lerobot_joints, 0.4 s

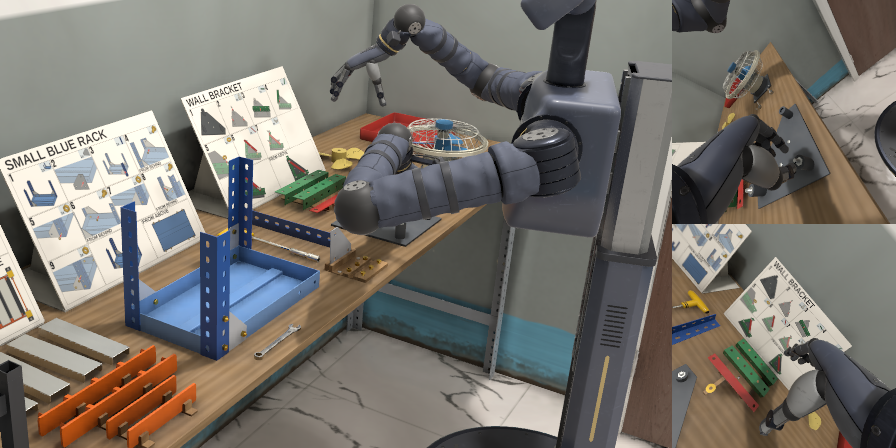R joints 65 64 -36 117 -112 96 -140, 507 -320 1060, 0 0 -100, 100 0 0, 96, tips 15 -12 123, 21 106 124, 4 106 125, -13 107 122, -28 104 102. L joints 72 17 -85 114 74 -57 -12, 353 -117 877, 13 -7 -99, 25 97 -4, 8, tips 15 -30 124, 15 -64 126, 6 -44 74, -10 -41 66, -22 -39 60. Torso joints 635. Base. Camera 123 1770 1638, 18 -90 -39, -97 -22 5
{"right_j1.pos": 65.3, "right_j2.pos": 64.2, "right_j3.pos": -35.9, "right_j4.pos": 116.8, "right_j5.pos": -112.4, "right_j6.pos": 95.8, "right_j7.pos": -140.5, "right_grip.pos": 100, "right_thumb_x.pos": 14.9, "right_thumb_y.pos": -12.0, "right_thumb_z.pos": 123.1, "right_index_x.pos": 21.1, "right_index_y.pos": 105.6, "right_index_z.pos": 124.2, "right_middle_x.pos": 3.9, "right_middle_y.pos": 106.3, "right_middle_z.pos": 125.3, "right_ring_x.pos": -12.6, "right_ring_y.pos": 106.7, "right_ring_z.pos": 121.6, "right_little_x.pos": -28.2, "right_little_y.pos": 104.3, "right_little_z.pos": 102.2, "left_j1.pos": 71.7, "left_j2.pos": 17.0, "left_j3.pos": -84.6, "left_j4.pos": 113.7, "left_j5.pos": 73.6, "left_j6.pos": -57.0, "left_j7.pos": -12.1, "left_grip.pos": 9, "left_thumb_x.pos": 15.1, "left_thumb_y.pos": -30.4, "left_thumb_z.pos": 124.2, "left_index_x.pos": 15.1, "left_index_y.pos": -63.9, "left_index_z.pos": 125.7, "left_middle_x.pos": 6.0, "left_middle_y.pos": -43.6, "left_middle_z.pos": 73.7, "left_ring_x.pos": -9.7, "left_ring_y.pos": -40.8, "left_ring_z.pos": 65.6, "left_little_x.pos": -21.5, "left_little_y.pos": -38.9, "left_little_z.pos": 59.7, "t1.pos": 635.4, "forward.pos": 0.0, "left.pos": 0.0, "turn_left.pos": 0.0}

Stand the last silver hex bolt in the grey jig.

{"right_j1.pos": 65.2, "right_j2.pos": 64.2, "right_j3.pos": -35.8, "right_j4.pos": 116.8, "right_j5.pos": -112.4, "right_j6.pos": 95.8, "right_j7.pos": -140.5, "right_grip.pos": 100, "right_thumb_x.pos": 14.9, "right_thumb_y.pos": -12.0, "right_thumb_z.pos": 123.1, "right_index_x.pos": 21.1, "right_index_y.pos": 105.6, "right_index_z.pos": 124.2, "right_middle_x.pos": 3.9, "right_middle_y.pos": 106.3, "right_middle_z.pos": 125.3, "right_ring_x.pos": -12.6, "right_ring_y.pos": 106.7, "right_ring_z.pos": 121.6, "right_little_x.pos": -28.2, "right_little_y.pos": 104.3, "right_little_z.pos": 102.2, "left_j1.pos": 72.3, "left_j2.pos": 17.0, "left_j3.pos": -84.1, "left_j4.pos": 113.8, "left_j5.pos": 74.3, "left_j6.pos": -57.5, "left_j7.pos": -12.0, "left_grip.pos": 9, "left_thumb_x.pos": 15.1, "left_thumb_y.pos": -30.5, "left_thumb_z.pos": 124.3, "left_index_x.pos": 14.9, "left_index_y.pos": -63.8, "left_index_z.pos": 125.6, "left_middle_x.pos": 6.1, "left_middle_y.pos": -43.8, "left_middle_z.pos": 74.4, "left_ring_x.pos": -9.8, "left_ring_y.pos": -40.3, "left_ring_z.pos": 65.7, "left_little_x.pos": -21.6, "left_little_y.pos": -39.3, "left_little_z.pos": 59.7, "t1.pos": 635.5, "forward.pos": 0.0, "left.pos": 0.0, "turn_left.pos": 0.0}
